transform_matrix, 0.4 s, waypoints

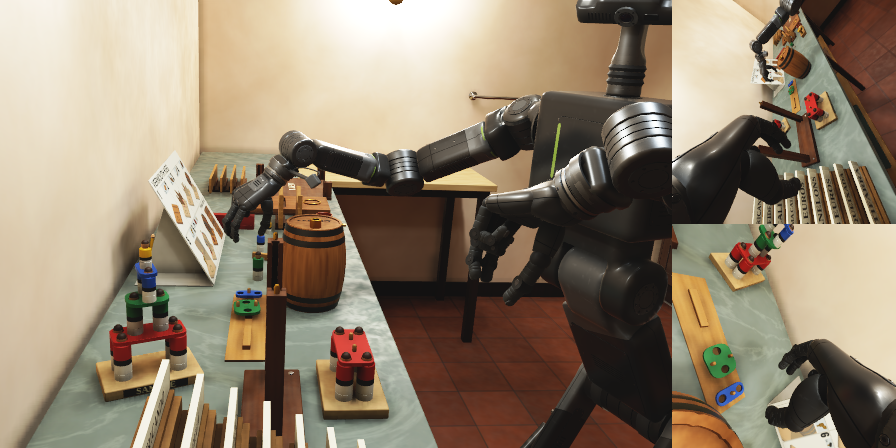R 601 -426 173, 5 -28 -96, 97 24 -2, 54, tips 15 12 124, 24 81 125, 6 81 125, -10 40 66, -21 39 60. L 519 343 342, 34 -11 -93, 3 99 -11, 42, tips 15 -18 125, 24 -75 125, 6 -76 126, -10 -40 66, -21 -40 59. Base. Camera 976 889 602, -39 -87 -28, -92 40 5
right matrix: -0.239 0.970 0.053 0.601 0.929 0.244 -0.277 -0.426 -0.281 -0.017 -0.960 0.173; gripper: 0.054; thumb: 0.015 0.012 0.124; index: 0.024 0.081 0.125; middle: 0.006 0.081 0.125; ring: -0.010 0.040 0.066; little: -0.021 0.039 0.060
left matrix: -0.940 0.030 0.340 0.519 -0.010 0.994 -0.113 0.343 -0.341 -0.110 -0.934 0.342; gripper: 0.042; thumb: 0.015 -0.018 0.125; index: 0.024 -0.075 0.125; middle: 0.006 -0.076 0.126; ring: -0.010 -0.040 0.066; little: -0.021 -0.040 0.059
base: 0.000 0.000 0.000

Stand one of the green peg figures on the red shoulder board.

right matrix: -0.491 0.828 0.271 0.534 0.793 0.554 -0.255 -0.561 -0.361 0.090 -0.928 0.103; ring: -0.011 0.040 0.066; little: -0.020 0.039 0.059
left matrix: -0.940 0.030 0.340 0.519 -0.009 0.994 -0.113 0.342 -0.341 -0.109 -0.934 0.342; gripper: 0.043; thumb: 0.015 -0.017 0.125; little: -0.021 -0.040 0.060
